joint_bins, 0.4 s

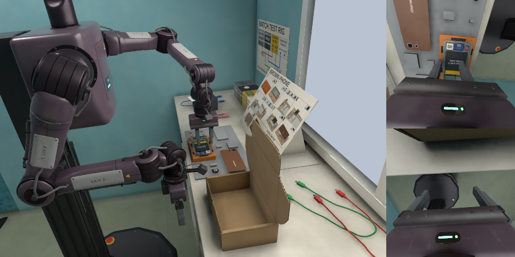R joints -30 0 -2 124 -22 -94 23, 292 -185 753, 0 0 -100, 0 -100 0, 110. L joints 84 28 -106 97 -72 -8 66, 440 95 821, 0 0 -100, -100 4 0, 41. Torso joints 729. Base. Camera 276 -855 1395, 11 88 -47, 98 -17 -8

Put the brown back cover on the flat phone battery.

128 129 128 128 128 129 129 255 130 76 126 52 130 150 108 185 129 128 128 128
